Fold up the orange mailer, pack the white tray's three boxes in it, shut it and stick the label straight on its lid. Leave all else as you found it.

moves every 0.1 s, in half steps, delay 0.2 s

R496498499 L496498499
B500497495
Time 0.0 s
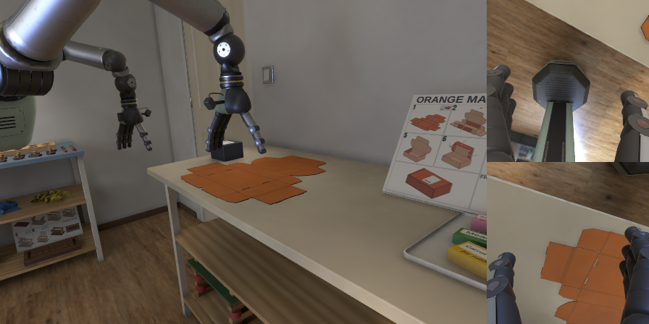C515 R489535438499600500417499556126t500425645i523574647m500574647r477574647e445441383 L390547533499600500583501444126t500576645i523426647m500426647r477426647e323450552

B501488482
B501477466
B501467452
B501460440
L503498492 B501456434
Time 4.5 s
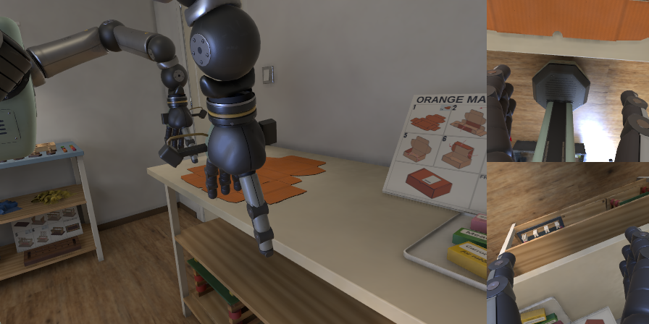C515 R491543352500596529463473589126t500425645i523574647m500574647r477574647e426459298 L447547476499600500557501418126t500576645i523426647m500426647r477426647e392450518

R482512542514500502500e503542494
R484510544512498502500e506538497
R484506544512496502500e510536501
R484504546512496502500e510538501
R485502548512496502500e513536506
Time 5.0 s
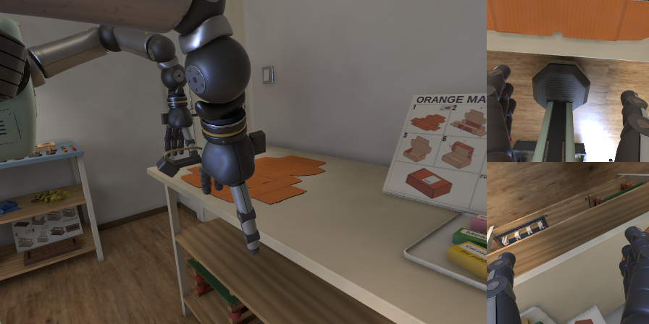C515 R487547364498591542463461584126t500425645i523574647m500574647r477574647e426472295 L447547476499600500557501418126t500576645i523426647m500426647r477426647e392450518

R485500548510496501500e515528508
R487498549510494501500e518526504
R488496547510494499500e516526504
R486494545508494499500e515522506
R486492543508494499500e515516506
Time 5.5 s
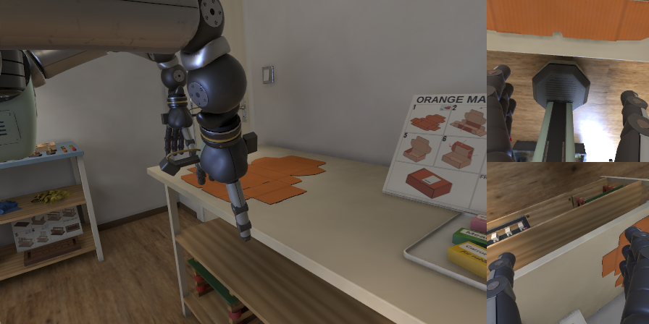C515 R484548377495587549460453579126t500425645i523574647m500574647r477574647e428478296 L447547476499600500557501418126t500576645i523426647m500426647r477426647e392450518

R486492541506494501500e521518511
R489490539506494501500e516514512
R489490537506494499500e517508508
R488492533504494499500e515512510
R490488529504494499500e513508510
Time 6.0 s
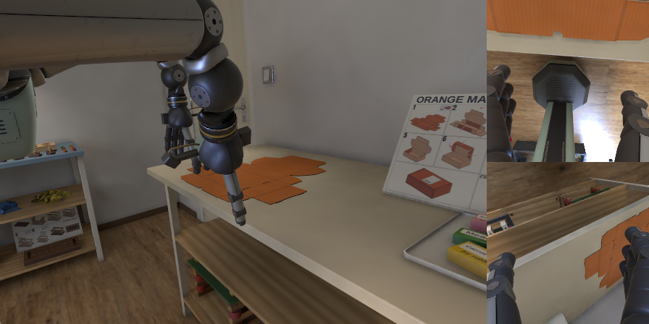C515 R481546389492583555456448573126t500425645i523574647m500574647r477574647e433484298 L447547476499600500557501418126t500576645i523426647m500426647r477426647e392450518

R490488527504494499500e517502508
R489490525e515504508
R491492521502496498500e511504508
R492492517e513500506
R492492515502498498500e507502505
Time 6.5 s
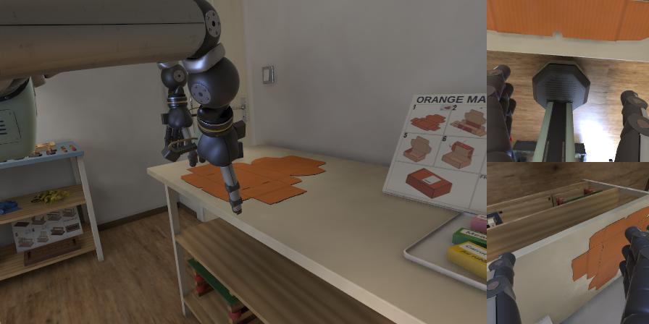C515 R479544395490582557452446569126t500425645i523574647m500574647r477574647e436486300 L447547476499600500557501418126t500576645i523426647m500426647r477426647e392450518

R494494511502498498500e508500503
R495494509e512498504
R495496507500498500500e509498505
R495494505e503502504
Re504502503
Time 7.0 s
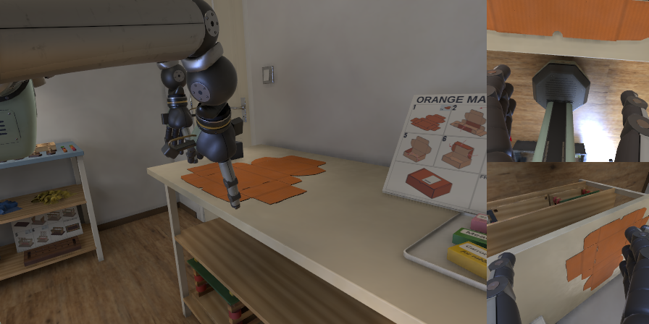C515 R478542399490581557450446568126t500425645i523574647m500574647r477574647e437486301 L447547476499600500557501418126t500576645i523426647m500426647r477426647e392450518

hold
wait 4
R496496499
hold
R496496501
hold
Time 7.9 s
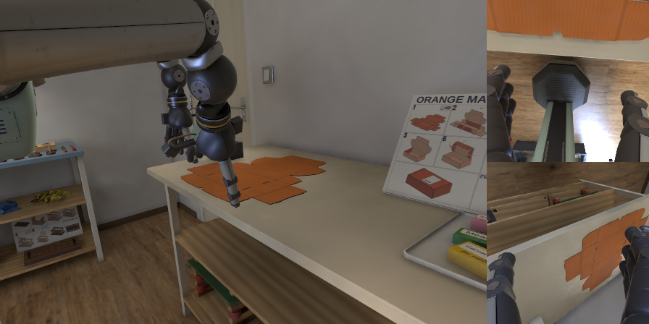C515 R478542399489581557450446567126t500425645i523574647m500574647r477574647e438487301 L447547476499600500557501418126t500576645i523426647m500426647r477426647e392450518

hold
R502504533496500497500 L495502520500484500500
R507508566493500495500 L495506540500468502500e490500513
R509510580491500493500 L495508552499462504500e488494511
R512510578491500493500 L495508552502462502500e490500513
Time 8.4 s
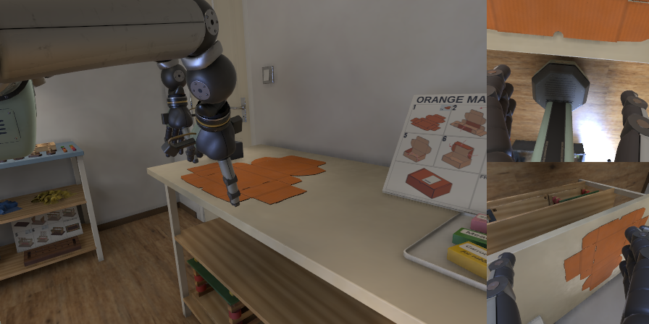C515 R478542401490582557449447568126t500425645i523574647m500574647r477574647e440485303 L447547477499600500561501420126t500576645i523426647m500426647r477426647e392450519

R510510576493500493500 L492506547502462502500e489508519
R508510576493500493500 L492506545500464502500
R508508576493500493500 L494506546500464502500
R508508578493500493500 L494508548501462504500
R510510578493500493500 L494508548501462504500
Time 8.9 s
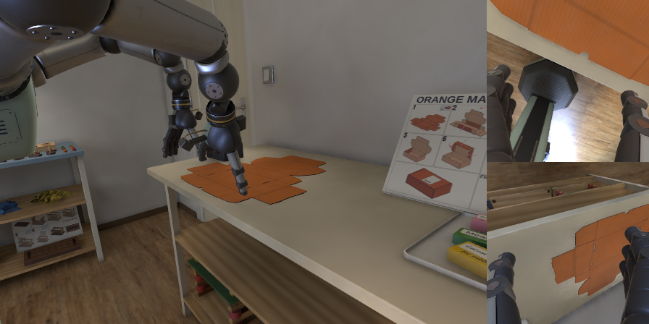C515 R482546422495587549446456572126t500425645i523574647m500574647r477574647e457472319 L446549490496600500584503446126t500576645i523426647m500426647r477426647e388451524

R510510576493500493500 L494508546502462502500
R508510576493500493500 L494506546500462502500e491498509
R508508576493500493500 L492506547500464502500e491494507
R508508576493500493500 L494506548502464502500e492506511
R508510576493500493500 L494508548502464502500e494516513
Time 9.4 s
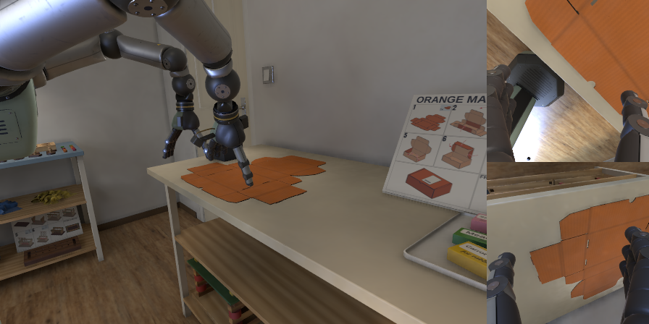C515 R485550445500591542444466575126t500425645i523574647m500574647r477574647e472462348 L445552504493600498598507483126t500576645i523426647m500426647r477426647e384453530

R508510576491500493500 L494508548500462502500e494516513
R508510574491500495500 L494506548500462502500
R508508574493500495500 L494506546502464502500
R508510574493500493500 L492508545502464502500
R508510574493500493500 L494508546502462502500
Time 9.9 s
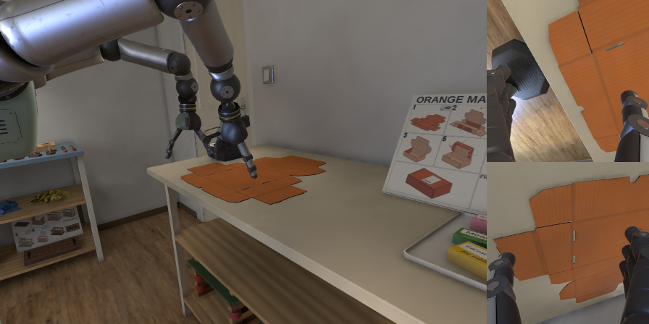C515 R489553464505594534442475577126t500425645i523574647m500574647r477574647e476460369 L444554516491600496598509516126t500576645i523426647m500426647r477426647e382455533

R508510576493500493500 L494508548499462504500
R510510574491500493500 L494506546499464504500
R509508568493500493500 L494506542502466502500
R503504541497500496500 L495504525502478500500
R498500512
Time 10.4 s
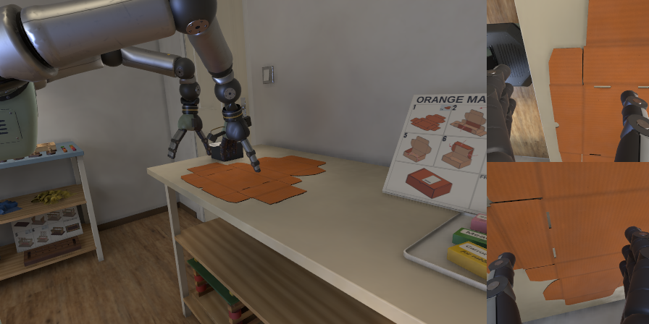C515 R492556484510596527441484579126t500425645i523574647m500574647r477574647e473461396 L443556529490599493587512549126t500576645i523426647m500426647r477426647e380460536

hold
hold
R500498498 L498498498
hold
L496498499
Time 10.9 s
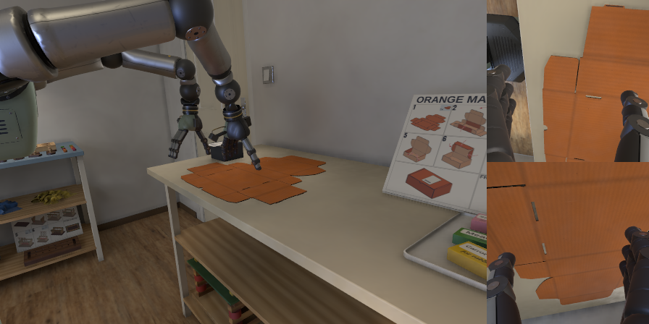C515 R493557490512596525441486579126t500425645i523574647m500574647r477574647e472462402 L442557532490599493581512557126t500576645i523426647m500426647r477426647e379461537

hold
hold
hold
R505530493e501518510 L503530494
R510562487e503530510 L508560489
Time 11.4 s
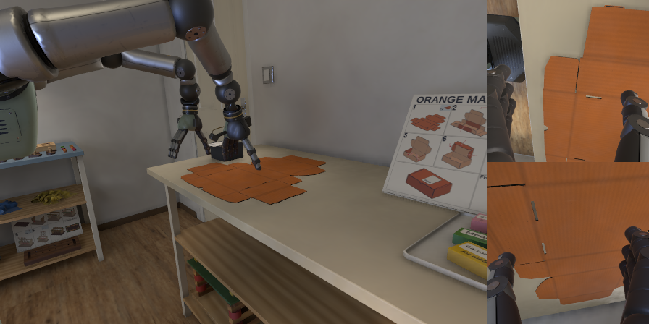C515 R493557490512596525441486579126t500425645i523574647m500574647r477574647e472462402 L442557532490599493581512557126t500576645i523426647m500426647r477426647e379461538

R510570487e505542509 L508566489
R507554491e503536510 L505552493500500500500
R501542492e501528510 L501542494
R497532496e501528508 L496534497
R496518497 L498518500
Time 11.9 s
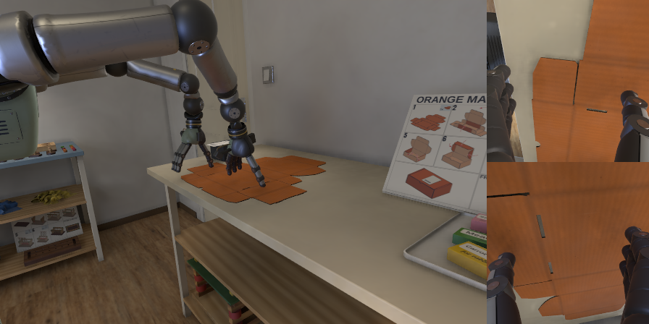C515 R495572488512596525441486579126t500425645i523574647m500574647r477574647e472468403 L444571530490599493581513557126t500576645i523426647m500426647r477426647e382468536

R497516494 L496506497
R488514486499502504500t500502501 L487504490
R475514476t500503501 L474504482
R460512468 L461502475
R452510463 L452500469t500495502
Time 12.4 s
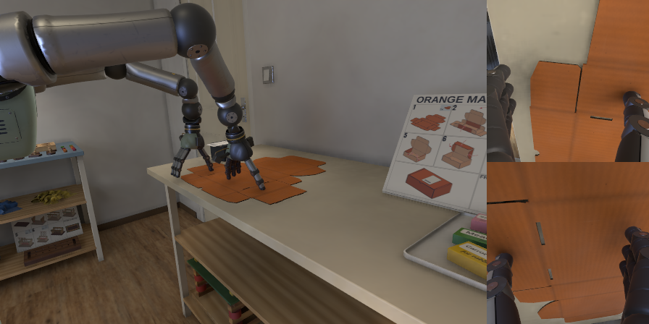C515 R493574487514596523440490579126t500422644i523574647m500574647r477574647e473470404 L442574529491599494582511557126t500580643i523426647m500426647r477426647e381471538

R447510461t500505503 L446500464t500494503
R445510458t500506503e511502461 L445500462t500493503
R441510458t500507503e509498463 L443502462t500493503
R441510458t500508503 L443502462t500493503e476494515
R441510458t500509504 L443502462t500493503e480496511
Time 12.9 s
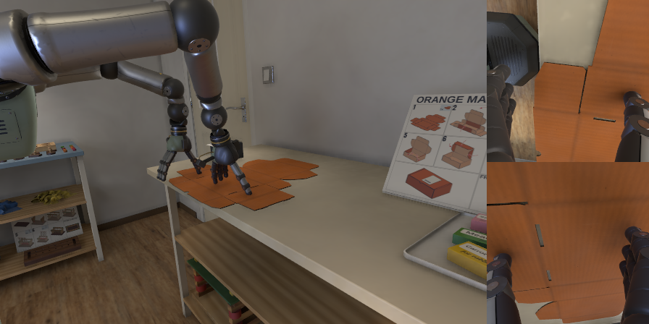C515 R482574478514596523440490579126t500421643i523574647m500574647r477574647e474468397 L430574521491599494582511557126t500578644i523426647m500426647r477426647e374470543

R441510460t500509504 L445502462t500492503
R445510462505502507500t500510504 L446502464t500493503
R450510465 L450502467t500493503
R456510468t500511504 L457502472
R463510475 L465502477
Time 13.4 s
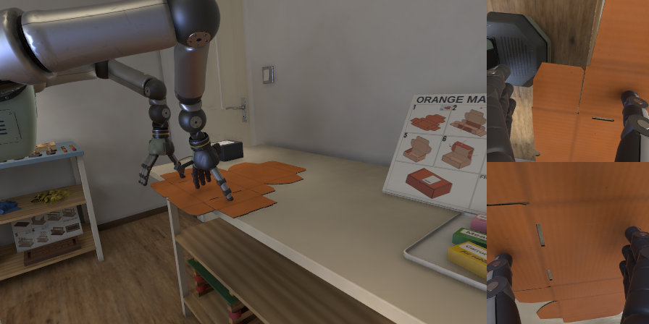C515 R467574468515596523440490579126t500422644i523574647m500574647r477574647e476467390 L415574511492599494582510557126t500576645i523426647m500426647r477426647e365469548

R476512485t500510504 L480504485
R487512492t500510504 L491504493
Rt500511504
hold
R495504493507502509500t500508503i500499500m500499500r500499500 L499500496
R513472490518500517500t500508501i500495500m500495500r500495500 L518484488498502502500
